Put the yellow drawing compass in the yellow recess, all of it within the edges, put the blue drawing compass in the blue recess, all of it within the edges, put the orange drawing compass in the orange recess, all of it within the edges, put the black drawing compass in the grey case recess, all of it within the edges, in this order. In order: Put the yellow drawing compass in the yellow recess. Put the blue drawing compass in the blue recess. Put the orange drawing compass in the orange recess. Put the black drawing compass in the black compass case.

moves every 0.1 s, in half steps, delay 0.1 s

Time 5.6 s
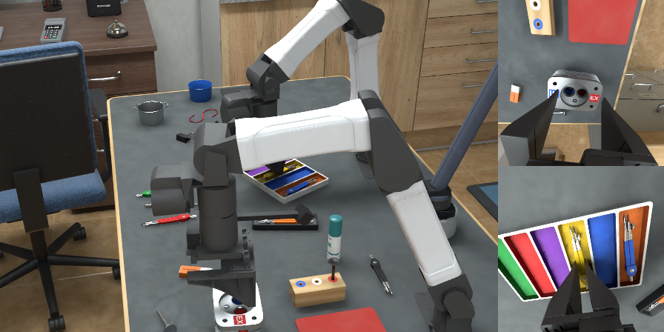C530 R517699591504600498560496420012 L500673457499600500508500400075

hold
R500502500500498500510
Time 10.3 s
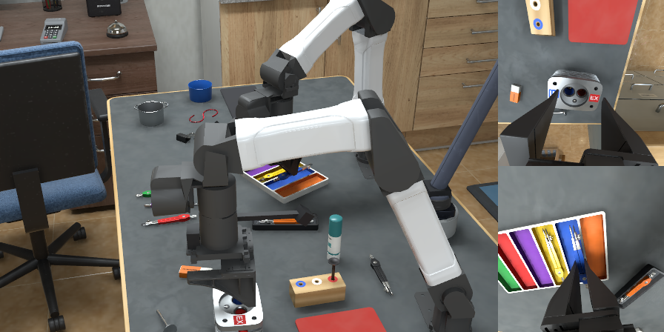C530 R525693582504600499561496421012 L500673457499600500508500400075

R493504509500502500500
hold
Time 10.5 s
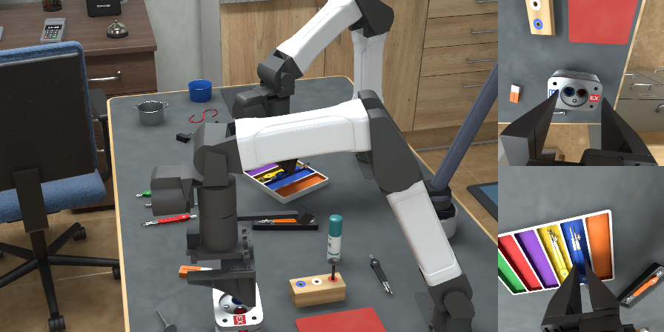C530 R524694583504600499560496420012 L500673457499600500508500400075

hold
R499506502
R499510502
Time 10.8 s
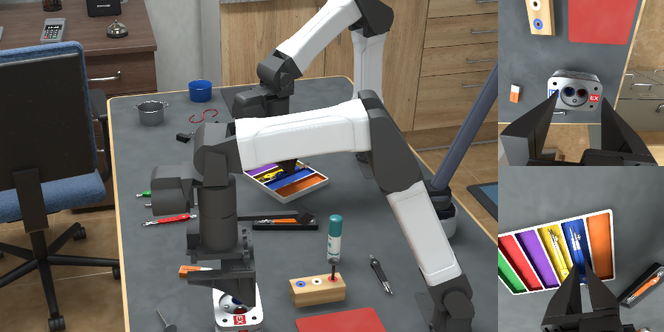C530 R523694584504600499560496420012 L500673457499600500508500400075

R498516499
R498520499
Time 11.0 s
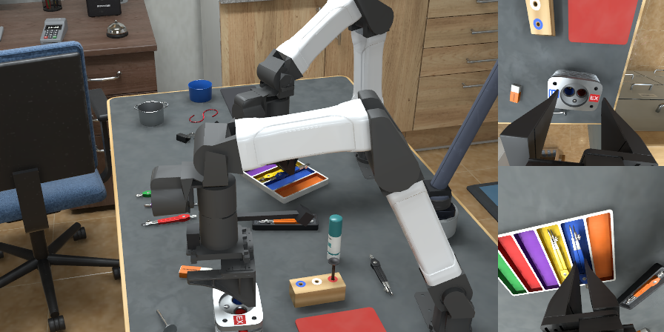C530 R523695584504600499560496420012 L500673457499600500508500400075

R498522499
R500522500
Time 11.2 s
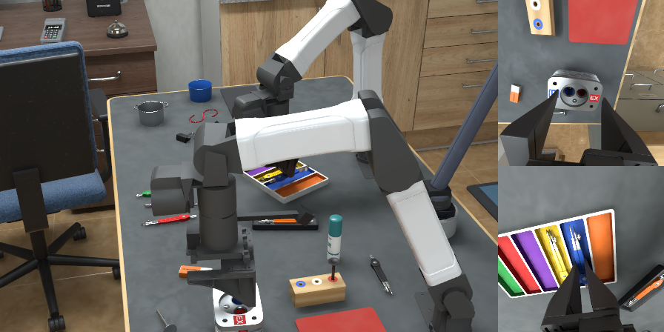C530 R523696584504600499560496420012 L500673457499600500508500400075

R499518502
R499514502
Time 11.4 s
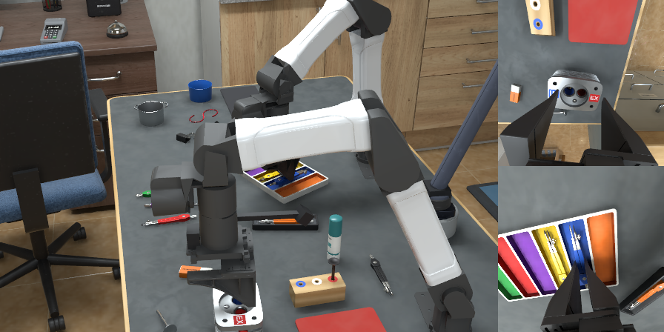C530 R523698584504600499560496420012 L500673457499600500508500400075

hold
hold
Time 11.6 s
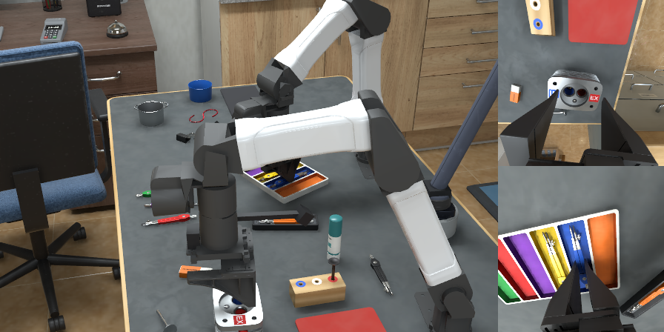C530 R523699584504600499560496420012 L500673457499600500508500400075

hold
R498502499500498500510
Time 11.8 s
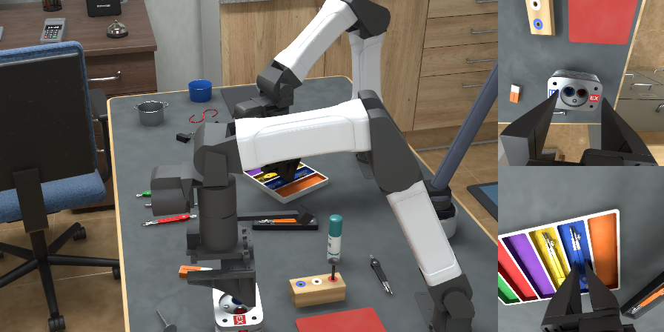C530 R523700584504600499560496420012 L500673457499600500508500400075

R498502499500498500508
hold
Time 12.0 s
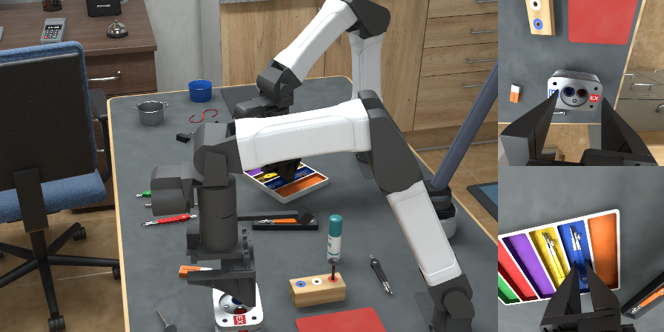C530 R523700584504600499560496420021 L500673457499600500508500400075

hold
R498496499
R500486500
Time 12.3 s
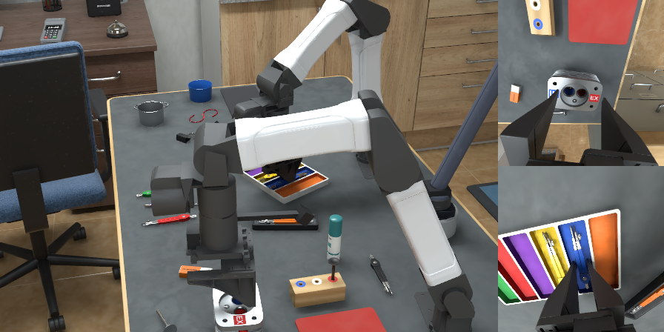C530 R523700584504600499560496420020 L500673457499600500508500400075

R501472498
R499460498500500500500
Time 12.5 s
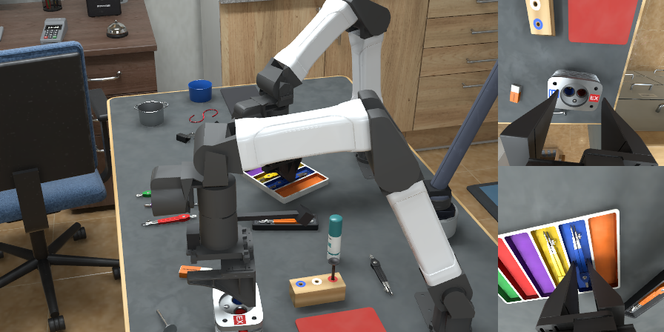C530 R523698584504600499560496420020 L500673457499600500508500400075

R498464485500508500500
R498478462502518501500
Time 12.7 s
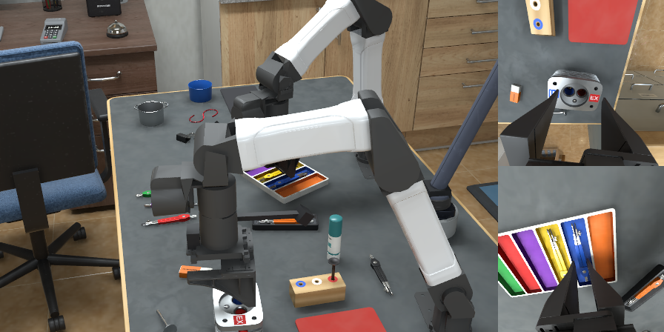C530 R523695583504600499560496420020 L500673457499600500508500400075

R496490439502528499500
R494496424502538499500
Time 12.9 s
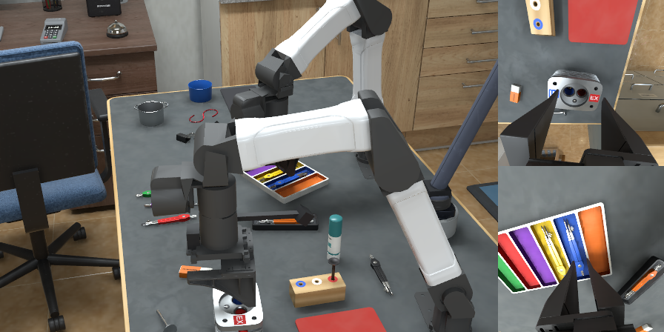C530 R523693579504600499554497416020 L500673457499600500508500400075

R493498413502542499500
R492500409502544499500
